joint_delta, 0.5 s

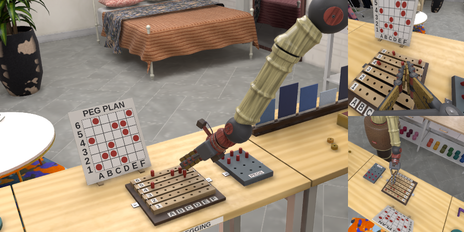R joints -43 23 49 80 -128 26 -30, 630 436 88, 72 20 -66, 27 -96 0, 0. Torso joints 293. Camera -404 1189 851, 75 -52 -41, -59 -81 -5

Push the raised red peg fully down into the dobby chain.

R500509485496517495482501
